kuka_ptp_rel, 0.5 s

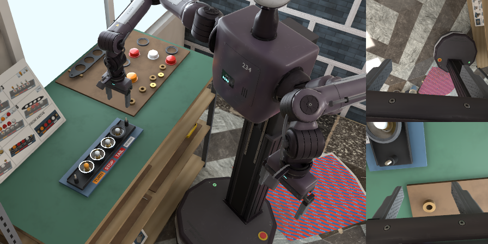R joints 99 91 -117 116 -74 -8 90, 339 -416 95, 0 0 -100, 41 -91 0, 76. L joints 13 139 2 119 -78 50 120, 339 381 409, 0 0 -100, 0 -100 0, 110. Torso joints 823. Base. Camera 889 632 1247, -44 -51 -74, -79 61 5

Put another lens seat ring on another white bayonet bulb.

R: PTP_REL {A1 -9.92, A2 18.82, A3 9.11, A4 -8.10, A5 1.86, A6 2.79, A7 -26.81}
L: PTP_REL {A1 -0.27, A2 -0.25, A3 0.03, A4 0.15, A5 0.26, A6 -0.36, A7 0.37}
SET_torso({t1 2.3})
